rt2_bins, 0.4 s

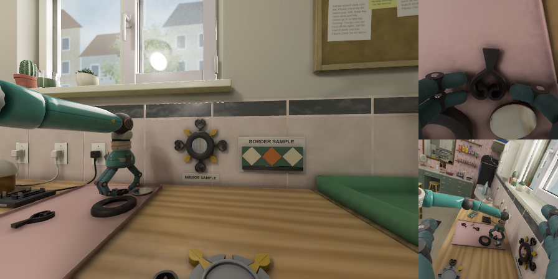R 427 -204 1363, 5 100 -7, 95 -2 32, 126, tips 0 -75 146, 12 74 147, -12 74 147. L 649 358 860, 0 -1 -100, 94 -35 1, 47, tips 0 33 130, 12 -31 130, -12 -31 130. Base. Head 6 0. Camera 193 10 1041, 99 11 0, 11 -99 0

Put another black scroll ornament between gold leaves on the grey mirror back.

0 128 128 128 128 128 128 0 128 128 128 128 128 128 128 128 128 128 128 128 128 128 128 191 128 123 128 128 133 128 128 133 128 128 128 128 128 128
